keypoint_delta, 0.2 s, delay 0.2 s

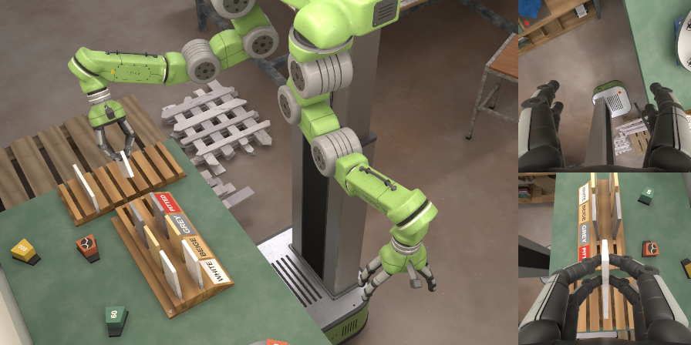R -419 1235 1233, 27 83 -49, -87 -1 -50, 3, tips 18 -8 146, 18 11 146, -18 10 146, -18 -8 146. L 256 1230 798, 0 100 0, -99 0 -14, 126, tips 18 74 147, 18 -74 147, -18 -74 147, -18 74 147. Base. Camera 1447, -3 73 68, 100 4 0

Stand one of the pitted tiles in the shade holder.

R497550524544395426552395430t500524486i500466479m500464477r500534478 L501500501499500499499500499
